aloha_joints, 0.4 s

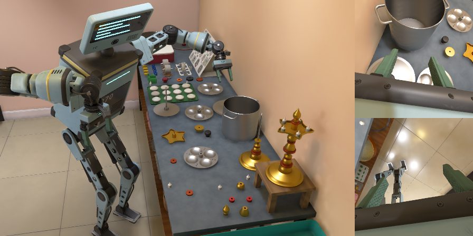R joints 16 122 20 118 124 -85 35, 374 -374 382, 0 0 -100, 0 -100 0, 110. L joints 47 97 -39 77 -33 59 -79, 457 603 242, 54 -48 -69, -67 -74 -1, 62. Torso joints 436. Base. Camera 1234 -1139 1169, -46 71 -54, 84 54 0
[0.824, 1.696, -0.687, 1.350, -0.577, 1.024, -1.381, 0.56, 0.287, 2.134, 0.356, 2.064, 2.158, -1.478, 0.602, 1.00, 0.436, 0.000, 0.000, 0.000]

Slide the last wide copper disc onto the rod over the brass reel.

[0.947, 1.972, -1.149, 1.567, -0.166, 0.667, -1.530, 0.59, 0.287, 2.134, 0.356, 2.064, 2.159, -1.477, 0.603, 1.00, 0.436, 0.000, 0.000, 0.000]
